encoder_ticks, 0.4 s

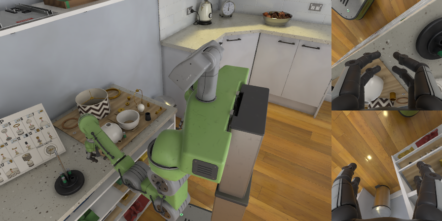R joints 66 -17 52 73 54 -140 -57, 233 -544 668, 0 0 -100, 71 71 0, 126, tips 18 -74 147, 18 74 147, -18 74 147, -18 -74 147. L joints -16 -2 80 46 115 161 -8, 527 48 861, 9 -12 -99, 71 70 -1, 26, tips 18 21 147, 18 -21 147, -18 -21 147, -18 21 147. Torso joints 547. Base. Camera -97 621 1734, 32 -73 -61, -92 -39 -3
2802,1854,2644,2884,2663,454,1396,126,18,-74,147,18,74,147,-18,74,147,-18,-74,147,1869,2026,2961,2573,3353,3874,1958,26,18,21,147,18,-21,147,-18,-21,147,-18,21,147,547,0,0,2048

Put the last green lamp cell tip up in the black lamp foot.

2803,1855,2643,2883,2663,454,1396,126,18,-74,147,18,74,147,-18,74,147,-18,-74,147,1748,2117,2820,2649,3300,3886,2202,26,18,21,147,18,-21,147,-18,-21,147,-18,20,147,547,0,0,2048
